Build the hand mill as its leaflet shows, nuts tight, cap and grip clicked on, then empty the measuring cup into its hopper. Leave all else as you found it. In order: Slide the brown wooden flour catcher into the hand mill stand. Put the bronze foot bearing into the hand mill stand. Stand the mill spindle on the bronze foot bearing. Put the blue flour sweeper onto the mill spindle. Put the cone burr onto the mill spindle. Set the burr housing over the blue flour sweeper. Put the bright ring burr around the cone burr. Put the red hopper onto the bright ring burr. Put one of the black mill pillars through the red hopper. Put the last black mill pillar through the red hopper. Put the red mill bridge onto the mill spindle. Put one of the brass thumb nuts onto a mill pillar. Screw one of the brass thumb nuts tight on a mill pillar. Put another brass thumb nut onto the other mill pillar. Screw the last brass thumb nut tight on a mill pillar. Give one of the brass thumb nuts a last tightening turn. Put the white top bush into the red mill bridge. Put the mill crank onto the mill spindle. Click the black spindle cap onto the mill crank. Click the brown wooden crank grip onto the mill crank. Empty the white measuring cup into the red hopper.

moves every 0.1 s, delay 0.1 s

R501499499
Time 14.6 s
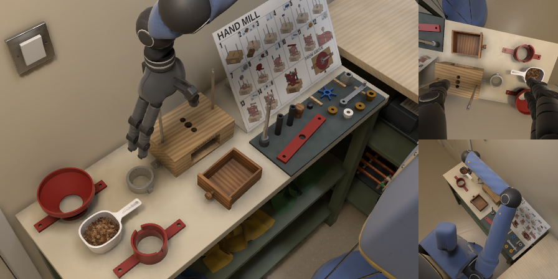C551 R477712435501600499436500423152t500408677i515590678m485590678e569608495

B499503501
B496511503
B493522505
B490533508
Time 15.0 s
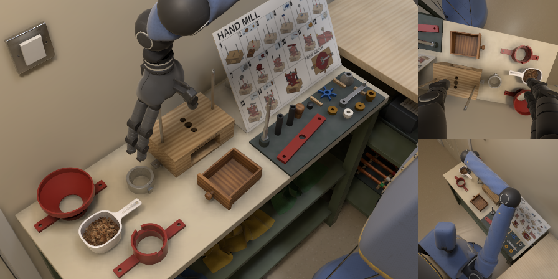C551 R476712431501600499437499423152t500408677i515590678m485590678e568608493

B486542510
B483550512
B481557514
B480561515
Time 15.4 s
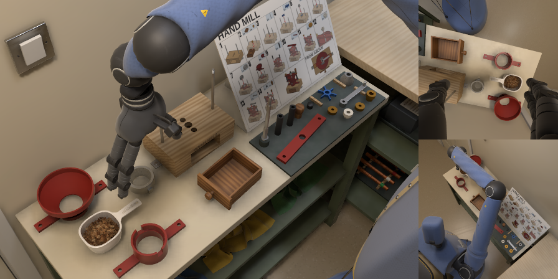C551 R467712406501600499439500421152t500408677i515590678m485590678e559608474

B479563515
B479563515
B480561515
B482556514
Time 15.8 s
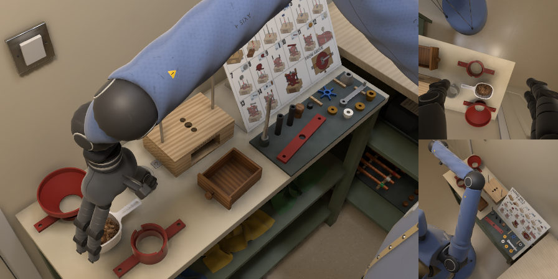C551 R457712371501600499443500418152t500408677i515590678m485590678e546608444

B484550512
B486542510
B489532508
B493522506
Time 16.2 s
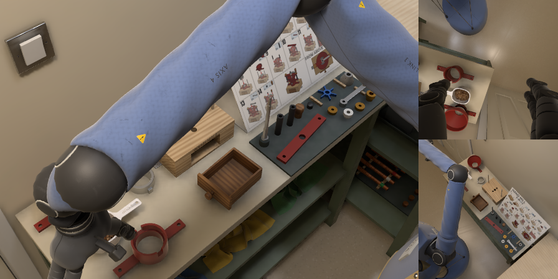C551 R450713345501600500446500416152t500408677i515590678m485590678e536608419

B497510503
hold
hold
hold
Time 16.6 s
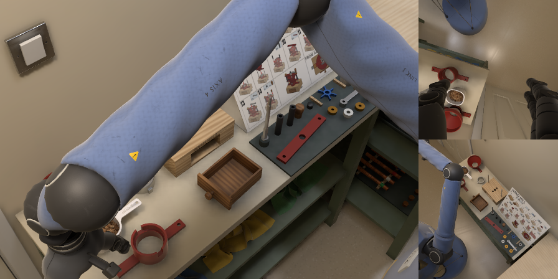C551 R449712340501600499446500416152t500408677i515590678m485590678e533608412

hold
hold
hold
hold
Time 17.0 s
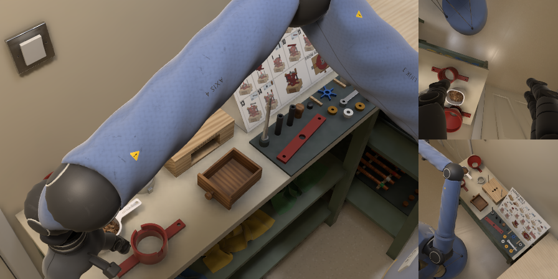C551 R449712340501600499446500416152t500408677i515590678m485590678e533608412

R507503509500498500500t500506500i500494500m500494500
R515508521500494500500t500512500i500488500m500488500
R523513534500488500500t500511500i500489500m500489500
R529516542500483500500t500509499i500490499m500490499e518498544
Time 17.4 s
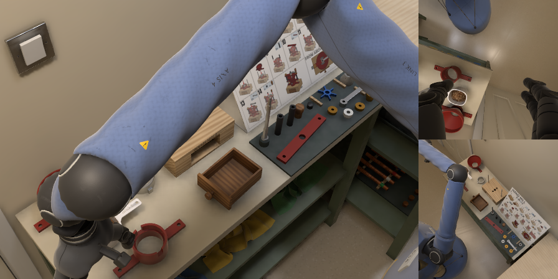C551 R453715346501600500452500412141t500417677i515581679m485581679e535608417

R532518547500480500500t500507499i500496499m500496499e523497546
R533518548500478500500t500506500i500496500m500496500e525498546
R533519548500476500500t500498501i500497501m500497501e525499545
R533520548501476499500t500507502i500489501m500489501e525500542
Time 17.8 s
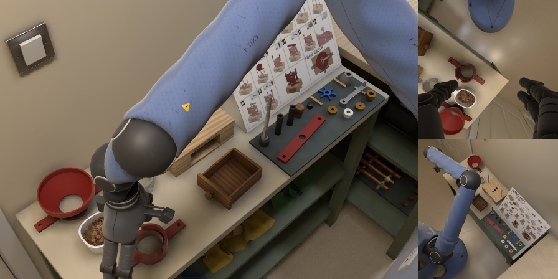C551 R467723367500600499481499402126t500426677i515574678m485574678e545607437

R533520548501477499500t500501500i500499500m500499500e526501540
R532520547501477499500t500510501i500494501m500494501e528502539
R532519548500477500500t500499498i500504499m500504499e530503538
R532519547500477500500t500498499e531504537
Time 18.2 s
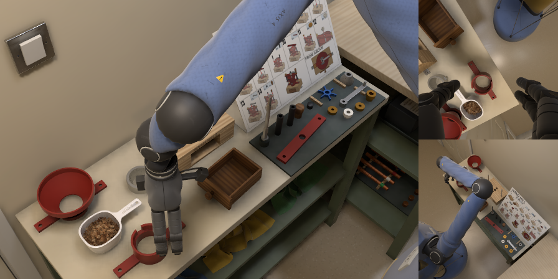C551 R481733388500600500517500401115t500431678i515568679m485568679e557607455

R532518548501477500500e531505535
R532519547501477499500e531506533
R532519547501477499500e533507532
R532519547501478500500e534508532
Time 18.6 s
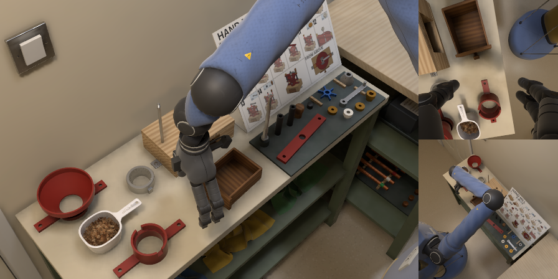C551 R495742409500600499550499413122t500427677i515572678m485572678e572608471

R531518545501480500500e533509530
R528516541501483499500e531509527
R522512531501490499500e523509520
R514508520e515507514
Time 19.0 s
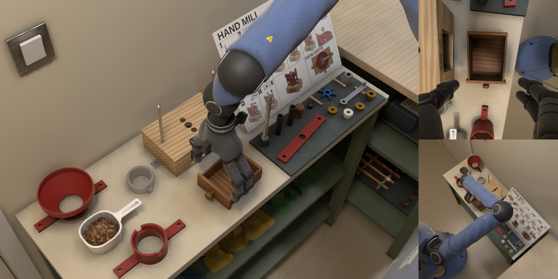C551 R508749428500600499572500430122t500427677i515572678m485572678e587612484

R507503509e507504507
Re501502502
hold
hold
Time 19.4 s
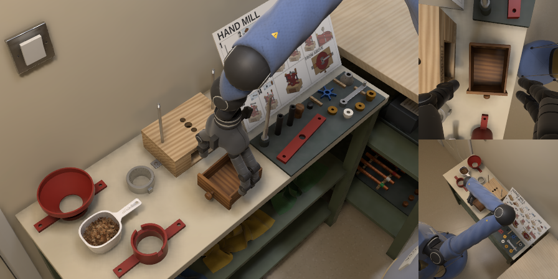C551 R510751432500600500572500431122t500427677i515572678m485572678e591614487

hold
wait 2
R500498497
hold
R500498498
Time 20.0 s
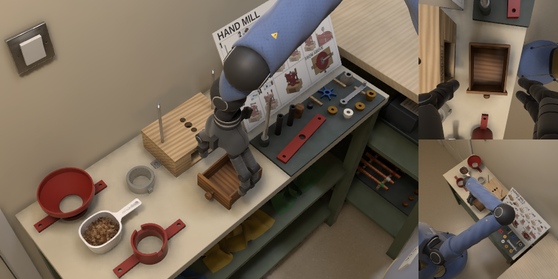C551 R510751432500600500572500431122t500427677i515572678m485572678e591613487

hold
hold
R500510499
R500521499
R499525499e488524513
